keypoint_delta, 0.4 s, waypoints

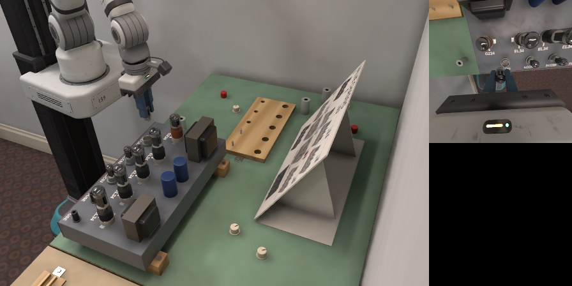R -214 602 903, 1 100 0, -44 1 -90, 19. Base. Camera 795, -3 62 78, 100 6 0

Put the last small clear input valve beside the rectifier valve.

R490533489491500481508499515
